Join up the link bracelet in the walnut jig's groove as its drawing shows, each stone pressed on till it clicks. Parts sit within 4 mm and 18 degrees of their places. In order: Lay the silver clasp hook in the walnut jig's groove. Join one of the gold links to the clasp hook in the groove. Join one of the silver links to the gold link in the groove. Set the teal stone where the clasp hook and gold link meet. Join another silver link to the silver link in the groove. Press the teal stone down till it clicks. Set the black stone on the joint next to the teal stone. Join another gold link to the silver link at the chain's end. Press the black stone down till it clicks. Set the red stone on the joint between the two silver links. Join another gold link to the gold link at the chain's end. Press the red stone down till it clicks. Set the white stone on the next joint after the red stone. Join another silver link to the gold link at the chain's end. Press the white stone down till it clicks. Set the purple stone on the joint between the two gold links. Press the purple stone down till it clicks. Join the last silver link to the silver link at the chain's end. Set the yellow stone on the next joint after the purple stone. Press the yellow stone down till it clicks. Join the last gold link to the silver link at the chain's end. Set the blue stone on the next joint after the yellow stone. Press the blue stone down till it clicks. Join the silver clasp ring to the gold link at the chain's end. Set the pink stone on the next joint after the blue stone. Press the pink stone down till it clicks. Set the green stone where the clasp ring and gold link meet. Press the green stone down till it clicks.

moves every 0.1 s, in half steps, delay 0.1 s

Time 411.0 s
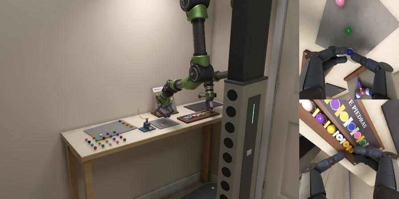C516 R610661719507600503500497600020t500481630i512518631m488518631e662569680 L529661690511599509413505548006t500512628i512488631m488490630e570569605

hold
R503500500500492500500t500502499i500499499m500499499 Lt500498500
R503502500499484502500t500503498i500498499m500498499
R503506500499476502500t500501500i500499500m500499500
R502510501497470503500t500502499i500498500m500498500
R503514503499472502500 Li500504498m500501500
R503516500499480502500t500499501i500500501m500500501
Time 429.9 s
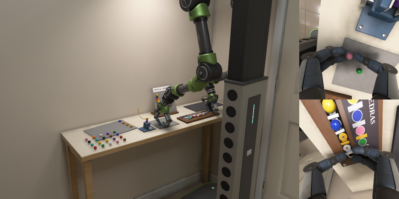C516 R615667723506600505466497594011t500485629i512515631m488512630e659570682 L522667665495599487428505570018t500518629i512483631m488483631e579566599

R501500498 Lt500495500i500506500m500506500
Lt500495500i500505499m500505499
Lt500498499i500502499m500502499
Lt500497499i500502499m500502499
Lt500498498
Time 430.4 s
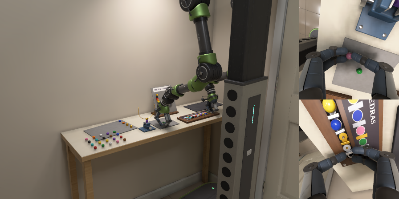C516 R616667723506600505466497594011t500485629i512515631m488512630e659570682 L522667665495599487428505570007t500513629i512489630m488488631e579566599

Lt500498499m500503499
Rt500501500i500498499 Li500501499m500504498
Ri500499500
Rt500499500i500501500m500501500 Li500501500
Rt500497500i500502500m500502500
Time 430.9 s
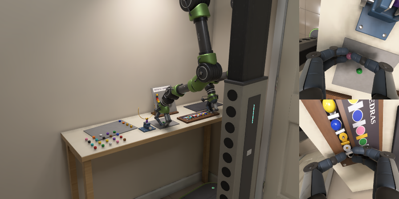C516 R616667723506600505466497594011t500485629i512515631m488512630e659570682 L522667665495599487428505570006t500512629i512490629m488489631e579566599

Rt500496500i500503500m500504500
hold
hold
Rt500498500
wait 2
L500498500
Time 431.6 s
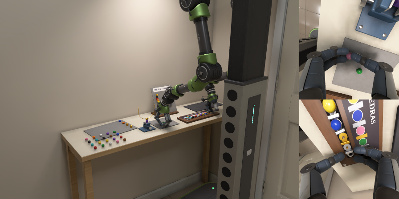C516 R616667723506600505466497594019t500481628i512518631m488516630e659570682 L522667665495599487428505570005t500512629i512491630m488489631e579566599

R501496498 L500494500
R501492498 L500490500
R501486498m500501500 L500484500
R500482500t500500501m500502501 L501478498
R500480500 L501474498
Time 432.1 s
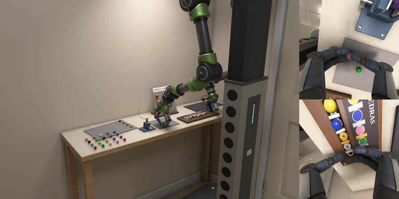C516 R616665723506600505466497594020t500480628i512518631m488517630e660570682 L522666665495599487428505570005t500512629i512491630m488489631e580566598

R500478500 L500474500
R501482498 L500478500
R501486498 L500484500
hold
hold
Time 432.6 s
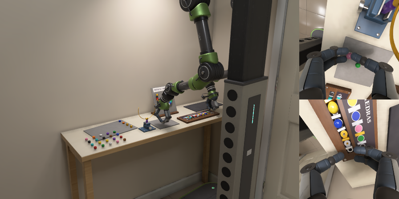C516 R616661723506600505466497594021t500480629i512518631m488518630e661570681 L522661665495599487428505570005t500512629i512491630m488489631e581565597

hold
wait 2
R505488504505498507500t500492500i500508499m500509500 L504494501500496500500
R509476508511492512500t500483504i500517503m500517504 L510492506500490500500
R523458522517474511500t500482508i500518508m500518508 L528488516500476500500
R536442541519456508500m500513507 L548488527500460500500
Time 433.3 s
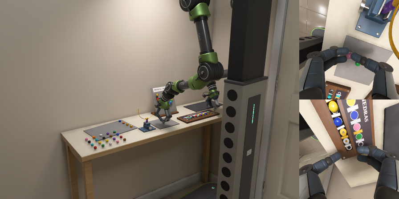C516 R617658725501599510461491592048t500466633i512532635m488532635e664568676 L524660666496599487424506565005t500512629i512491630m488489631e579565595

R554426563517434501500 L569486542500438500500
R565416581515418494500 L584484555500420500500
R575416591510408488500 L594484565502410501500
R575422594508406484500 L600486568503404500500
R568438583500416482500 L604488569503404497500
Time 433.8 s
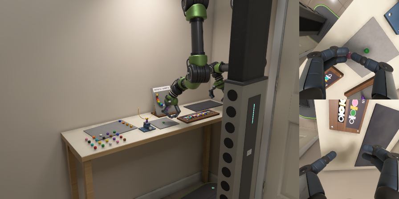C516 R630641742493598518417484553060t500461637i512538639m488538639e662567669 L542657678503599488401504514005t500512629i512491630m488489631e563569602

R557456569490432481500 L607490566501402496500
R540478546486454483500 L608492564501404496500
R524494528485474487500 L608494564502402494500
R511502512491488492500 L607494566502404494500
L605496564502402491500
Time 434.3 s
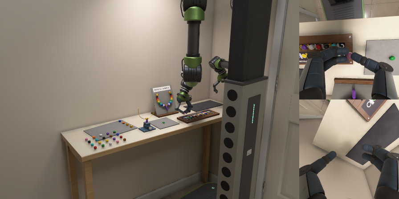C516 R639636752498600508403497522060t500461637i512538639m488538639e656569673 L565655692511599497417507445005t500512629i512491630m488489631e561572623

L605498564502404491500
L606500563499402492500
R500500497 L608502564499404492500t500499500m500504497
L608504564498402490500
L606506563496404492500
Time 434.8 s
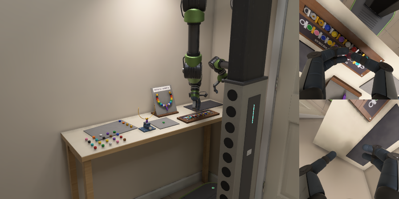C516 R639636752499600508402497522060t500461637i512538639m488538639e656569673 L586656705513599506468510406005t500513629i512491630m488489631e564571638

L602506562496406492500
L590508554494418495500
L572508545495434496500
L548508530494454498500
L527508517497474497500
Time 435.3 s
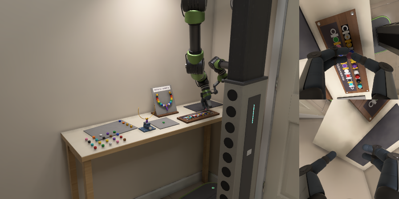C516 R639636752499600508402497522060t500461637i512538639m488538639e656569673 L606658718510599510530506405006t500513629i512491630m488489630e571567654

L513506506498488499500
L504502501
hold
hold
hold
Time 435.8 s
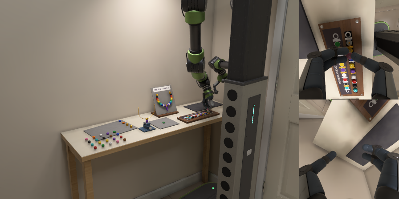C516 R639636752499600508402497522060t500461637i512538639m488538639e656569673 L608658719510599509535505407006t500513629i512491630m488489630e572566656

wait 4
R498498496
hold
hold
hold
L500502497
L500508497
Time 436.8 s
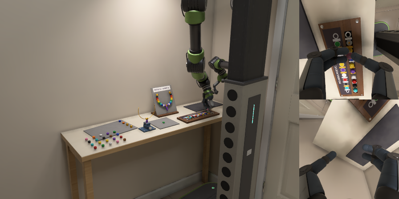C516 R638636752499600508402497522060t500461637i512538639m488538639e656569673 L608659719510599509535505407006t500513629i512491630m488489630e571566656

L500514497
L500518497
L500520497
L500518497
L501514498
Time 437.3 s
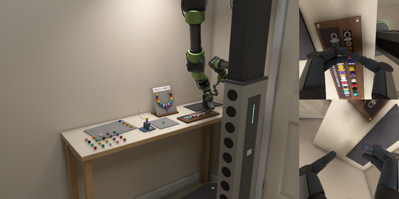C516 R638636752499600508402497522060t500461637i512538639m488538639e656569673 L608662719510599509535505407006t500513629i512491630m488489630e572565657

L500510497
L500506497
L500504497
L500504497
L500504497
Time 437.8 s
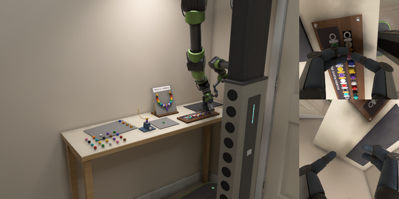C516 R638636752499600508402497522060t500461637i512538639m488538639e656569673 L608664719510599509535505407006t500513629i512491630m488489630e573565659

hold
hold
hold
hold
hold
Lm500502500
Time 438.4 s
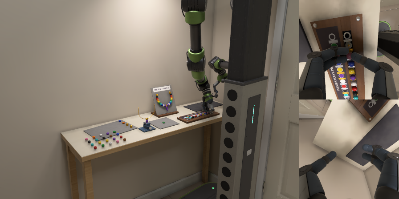C516 R638636752499600508402497522060t500461637i512538639m488538639e656569673 L608665719510599509535505407006t500513629i512491630m488489630e573565660

Lt500499500m500501500
Lt500502500i500498500m500498500
Lt500504500i500497500m500497499
Li500497500
Lt500501500i500496500m500498500
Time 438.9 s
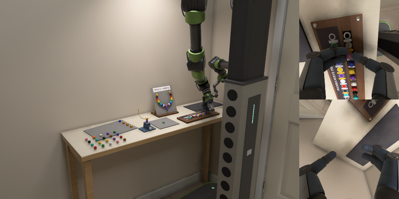C516 R638636752499600508402497522060t500461637i512538639m488538639e656569673 L608665719510599509535505407010t500515629i512489630m488487630e573565660

hold
hold
L501498498
L501494498i500499501
L501490498
L503488497
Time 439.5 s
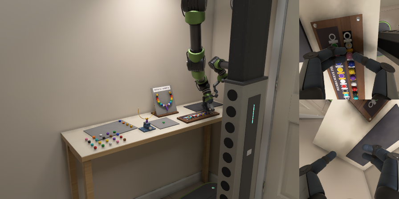C516 R638636752499600508402497522060t500461637i512538639m488538639e656569673 L608665719510599509535505407012t500515629i512486630m488486630e573565660

L503490497
L501494496
hold
hold
Lt500495500i500505500m500505500
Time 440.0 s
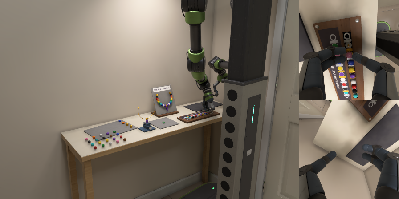C516 R638636752499600508402497522060t500461637i512538639m488538639e656569673 L608663719510599509535505407013t500515629i512485631m488486630e572565658

hold
Lt500495500i500505500m500505500
Lt500495500i500505500m500505500
Lt500495500i500505500m500505500
Lt500496500i500505500m500505500
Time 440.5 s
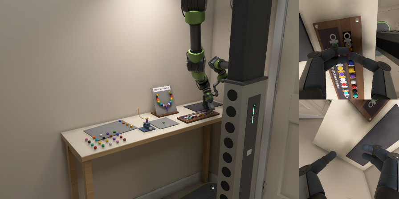C516 R638636752499600508402497522060t500461637i512538639m488538639e656569673 L608663719510599509535505407000t500509629i512492631m488492631e572565658

Lt500498499i500502499m500502499
Lt500497499i500502499m500502499
L501500498i500502499m500502499
L501504498t500498499i500502499
L501510498m500501500
L500516497t500498499m500502499
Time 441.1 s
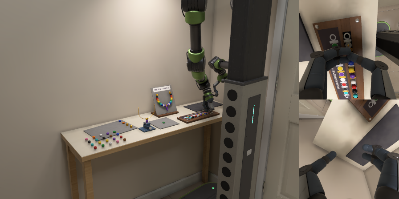C516 R638636752499600508402497522060t500461637i512538639m488538639e656569673 L608663719510599509535505407000t500505629i512495630m488495630e573565659

L500520497t500499500
L500526497
L500528497
L500532497
R500500500 L500532497
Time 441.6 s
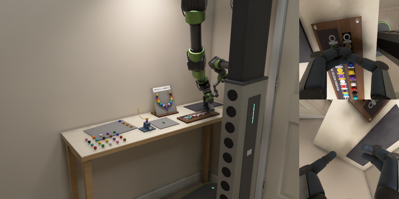C516 R638636751499600508402497522060t500461637i512538639m488538639e656569673 L608664719510599510535506407000t500504625i512495630m488495627e573564661

L500532497
L500532497
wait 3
L498526496
L498518496
L497508497
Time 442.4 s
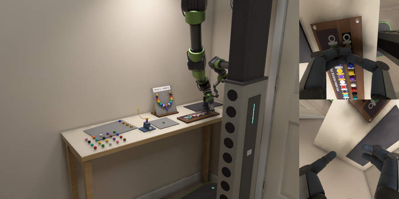C516 R638636751499600508402497522060t500461637i512538639m488538639e656569673 L609665719509599510535506407000t500503624i512496630m488495626e574564661

R500500503 L497498497
L497490497
L498484496m500501502
L498484496t500504502i500498500m500497501
L498486496t500510502i500492500m500491501
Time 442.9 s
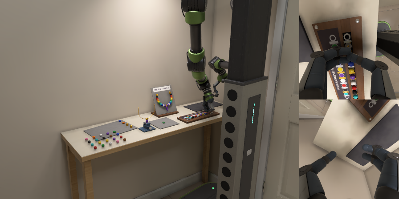C516 R639636752499600508402497522060t500461637i512538639m488538639e656569673 L608663719510599509535505407000t500504628i512495630m488495630e573565659

L494488492501502498500t500514501i500488500m500488500
L486486491500508500500i500489501m500489501
L461484481500522503500t500507500i500493500
L435484469501540506500
L399486452501560508500m500499500
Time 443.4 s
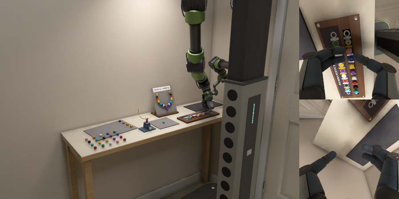C516 R639636752499600508402497522060t500461637i512538639m488538639e656569673 L604660717510599509528506404018t500519629i512483631m488483631e570567653

L376486443501574511500
L359486434501584514500
L352488431503588515500
L349492428504590517500
L347496427507590516500
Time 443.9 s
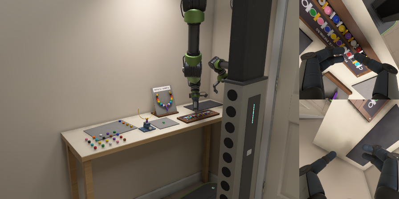C516 R638636752499600508402497522060t500461637i512538639m488538639e656569673 L579657706507600506477508403020t500519629i512482630m488482631e564571640

L347500427507592516500
L347504427510592516500
L349508428511592515500
L355510431510588513500
L374512439509576511500
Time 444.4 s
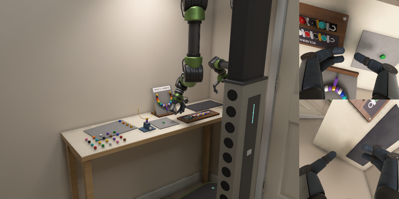C516 R638636752499600508402497522060t500461637i512538639m488538639e656569673 L543658689503599510416508446020t500519629i512482630m488482631e563571611

L399512449508562509500
L432514466506542505500
L461512481505524504500
L482510493503512503500
hold
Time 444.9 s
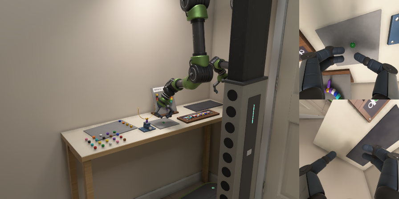C516 R638636751499600508402497522060t500461637i512538639m488538639e656569673 L525660681504599513402507479020t500519629i512482630m488482631e570569604

hold
hold
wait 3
L500504500
L500510500
L500518500
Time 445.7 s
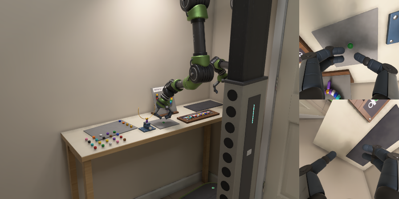C516 R638636752499600508402497522060t500461637i512538639m488538639e656569673 L525661681503599514402506481020t500519629i512482630m488482631e570569604

L500524500
L500524500
L500522500
L500518500
L501514498
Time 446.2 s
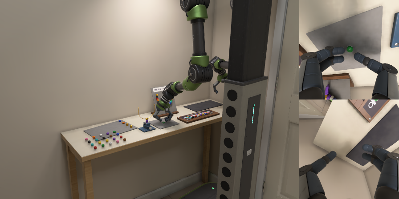C516 R638636752499600508402497522060t500461637i512538639m488538639e656569673 L525666681503599514402506481020t500519629i512482630m488482631e569570606

hold
hold
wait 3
Lt500495500i500505500m500505500
hold
Lt500495500m500505500
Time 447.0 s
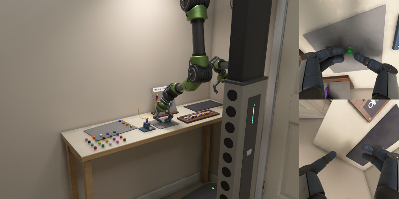C516 R638636752499600508402497522060t500461637i512538639m488538639e656569673 L525667681503599514402506481018t500518629i512483630m488483631e569570607

Lt500495500i500505500m500505500
Lt500498499i500501500m500502499
Lt500498500i500503500m500502500
Lt500499499i500501499m500501499
Lt500498499i500502499
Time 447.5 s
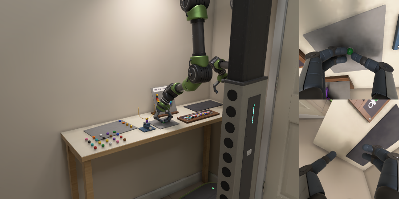C516 R638636752499600508402497522060t500461637i512538639m488538639e656569673 L525667681503599514402506481007t500513629i512488631m488489630e569570607

Lm500501499
Lt500498499m500501500
Li500503499
Lm500501500
hold
hold
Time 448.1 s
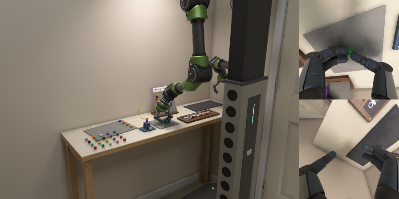C516 R638636752499600508402497522060t500461637i512538639m488538639e656569673 L525667681503599514402506481005t500512629i512488631m488490630e569570607

L500498500
L500494500
L500486500i500503498
L501480498
L500476497
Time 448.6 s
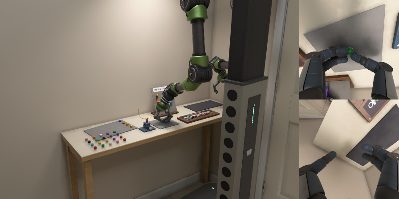C516 R638636752499600508402497522060t500461637i512538639m488538639e656569673 L525666681503599514402506481005t500512629i512488631m488491630e569570606

L501474498
L500476500
L500480500
L500486500
hold
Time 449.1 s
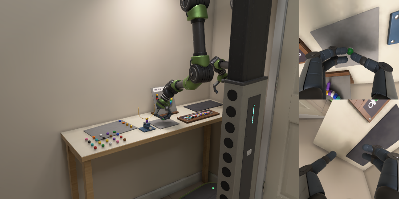C516 R638636752499600508402497522060t500461637i512538639m488538639e656569673 L525661681503599514402506481005t500512629i512488631m488491630e570569604

hold
hold
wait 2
L507494501
L516490506500504500500
L541486516500512500500
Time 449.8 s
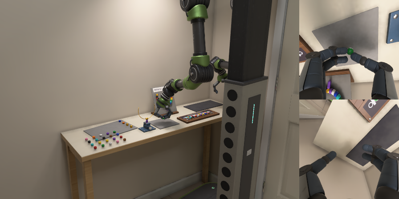C516 R638636752499600508402497522060t500461637i512538639m488538639e656569673 L525660681503599514402506482005t500512629i512488631m488491630e570569604

L570484532500522500500
L605482549500534500500
L632482561500542500500
L651484569500548500500
L658486573501550498500
